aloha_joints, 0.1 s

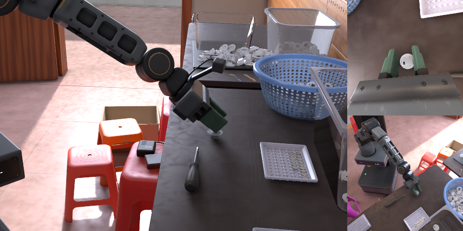R joints -52 42 82 152 -8 33, 485 528 41, 51 55 -66, 72 -69 -2, 29. Torso joints 272. Camera 1092 -147 463, -68 61 -42, 66 75 2
[-0.912, 0.738, 1.425, 2.647, -0.146, 0.572, 0.31, 0.272]

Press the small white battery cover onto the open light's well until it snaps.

[-0.912, 0.736, 1.424, 2.661, -0.150, 0.557, 0.31, 0.272]
